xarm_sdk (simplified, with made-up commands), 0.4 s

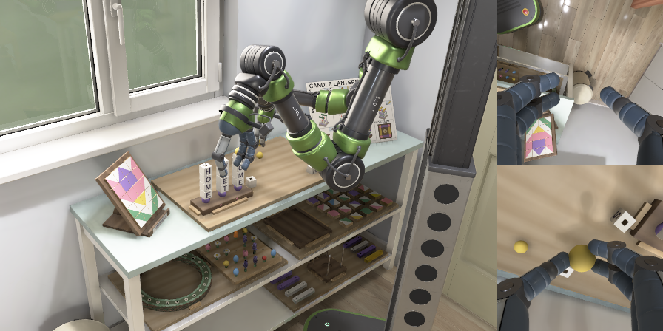R 497 -328 170, 9 2 -100, 8 100 3, 18, tips 0 -18 144, 12 17 146, -12 18 146. L 386 449 498, 6 4 -100, 39 92 6, 43, tips 0 30 146, 12 -30 146, -12 -29 146. Base. Camera 104 1421 1075, 21 -84 -49, -96 -26 3
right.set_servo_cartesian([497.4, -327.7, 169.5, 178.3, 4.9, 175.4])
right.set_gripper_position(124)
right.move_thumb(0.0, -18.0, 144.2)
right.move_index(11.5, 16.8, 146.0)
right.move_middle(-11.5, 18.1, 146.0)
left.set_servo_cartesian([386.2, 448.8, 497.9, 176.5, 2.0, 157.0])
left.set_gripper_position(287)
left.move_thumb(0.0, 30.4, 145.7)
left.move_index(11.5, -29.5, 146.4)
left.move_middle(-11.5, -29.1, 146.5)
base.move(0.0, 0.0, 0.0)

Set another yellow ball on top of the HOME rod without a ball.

right.set_servo_cartesian([536.7, -244.1, 231.3, 176.2, 4.2, 204.5])
right.set_gripper_position(23)
right.move_thumb(0.0, -5.0, 139.7)
right.move_index(11.5, 5.3, 142.0)
right.move_middle(-11.5, 6.6, 142.0)
left.set_gripper_position(289)
left.move_thumb(0.0, 30.3, 145.7)
left.move_index(11.5, -29.1, 146.3)
left.move_middle(-11.5, -28.4, 146.4)
